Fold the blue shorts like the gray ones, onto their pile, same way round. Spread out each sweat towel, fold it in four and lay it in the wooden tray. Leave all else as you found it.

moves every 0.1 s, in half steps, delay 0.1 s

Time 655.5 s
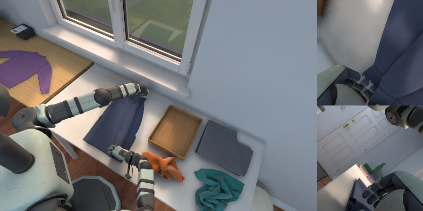C553 R450748350449581530427441535021t513523604i518556605m503556605r490557602e496695265 L483748456449568553416447486021t513477605i517444606m503444605r490443602e441668385

R499494499499502499500t500495500i500504500m500504500r500504500 L499490499499500499500t500503500i500497500m500497500r500497500
R500490497497502497500t500499500i500501500m500501500r500501500 L497488497499500496500t500501500i500499500m500499500r500499500
R506480494496502496500t500495500i500504500m500504500r500504500 L499480493497502492500t500505500i500495500m500496500r500496500
R514470492494504494500t500499500i500501500m500501500r500501500 L503468489494502489500t500501500i500499500m500499500r500499500
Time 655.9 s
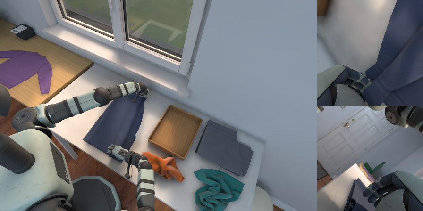C553 R450747349450581530427442536027t512519604i518559605m503559605r489560602e497694264 L483747457450569553415448487027t512480604i517441605m503441605r490440602e441666384

R520460489493506493500t500496500i500504500m500504500r500504500 L504456487494502486500t500504500i500496500m500496500r500496500
R521454487492506494500t500499500i500501500m500501500r500501500 L503452486494502486500t500501500i500499500m500499500r500499500
R517454491490508493500t500496500i500504500m500504500r500504500 L500452486494500486500t500505500i500496500m500496500r500496500
R513458496490510493500t500499500i500501500m500501500r500501500 L494456489493498484500t500501500i500499500m500499500r500499500
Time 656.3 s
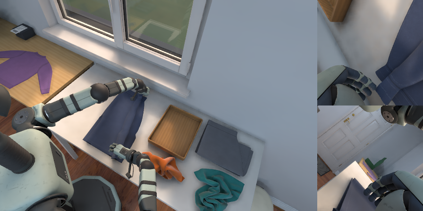C553 R454739347455585527426447542033t512517604i518562606m503562605r489563602e499688261 L484739454458575551411456490033t512483604i517438605m503438605r489437602e441657383

R508462500489512492500t500496500i500504500m500504500r500504500 L487462490490496482500t500504500i500496500m500496500r500496500
R506464503486516492500t500499500i500501500m500501500r500501500e504482496 L483462492489494480500t500501500i500499500m500499500r500499500
R503464506486518492500t500495500i500504500m500504500r500504500 L479464490489492480500t500504500i500496500m500496500r500496500
R504466507486518492500t500499500i500501500m500501500r500501500 L475466492490492479500t500501500i500499500m500499500r500499500
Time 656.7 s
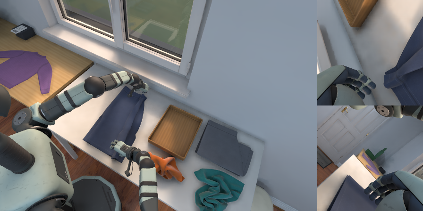C553 R457731347463590523427456553039t512514604i518565606m503565605r489565602e500683258 L483731452467583544406468490039t512486605i518435605m503435605r489434602e438646382

R504468507486516492500t500496500i500504500m500504500r500504500 L473470490491494480500t500504500i500496500m500496500r500496500
R503472508487514493500t500499500i500501500m500501500r500501500 L473472490491494483500t501501500i500499500m500499500r500499500
R501480507492510494500t500496500i500504500m500504500r500504500 L479480493493496487500t501505500i500496500m500496500r500496500
R503486506494508494500t501496500i500504500m500504500r500504500 L482486496494496492500i500496500m500496500r500496500
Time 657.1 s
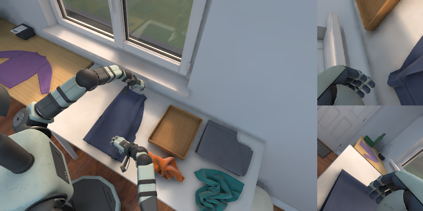C553 R458724349470594518432466566045t512511604i518568606m503568605r489568602e500677258 L478724450477590537403481487045t512489605i518432605m503432605r489431602e433636382

L489492497t500504500
R500496500499502499500
R499498499 L499498499500500500500
Rt500499500
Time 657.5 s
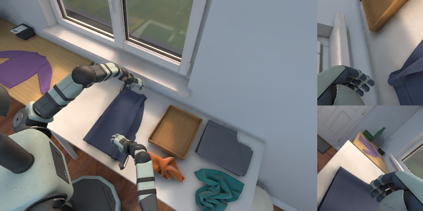C553 R459723350473595516434470569052t513508604i518572606m503572605r489572602e501675259 L476723449480592534402484485052t513493605i518428606m503428605r489428602e431633383

hold
hold
L497500500
R496500499
L497500500
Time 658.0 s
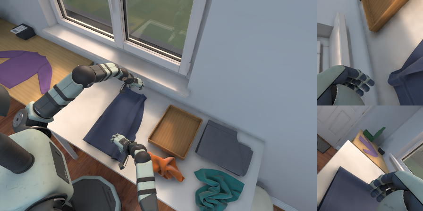C553 R459723350474595516434470569053t513507604i518572606m503572605r489572602e501675259 L476723450480592534402484485052t513493605i518428606m503428605r489428602e431633383

hold
hold
hold
L490500493499502499500t500498500m500501500r500501500
L483502486494504497500t500492500i500504500m500502500r500503500
